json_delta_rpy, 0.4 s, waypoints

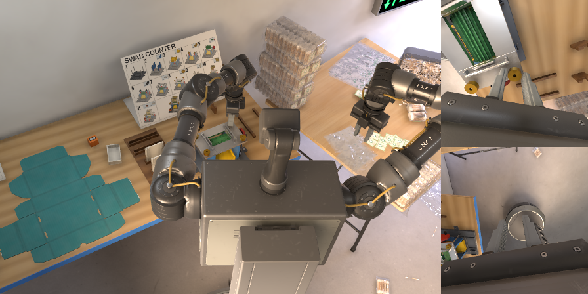R 410 -371 312, 0 0 -100, -70 -71 0, 29. L 639 47 135, 0 0 -100, 100 -9 0, 28. Base. Camera -680 213 1557, 64 -6 -77, -4 -100 5

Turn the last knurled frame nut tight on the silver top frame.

{"right": {"position": {"x": -0.8, "y": 0.0, "z": -0.3}}, "left": {"position": {"x": 0.5, "y": 0.1, "z": 0.7}, "rotation": {"roll": 0.0, "pitch": 0.0, "yaw": 54.7}}, "base": {"forward": -0.2, "left": 0.0, "turn_left": 0.0}}
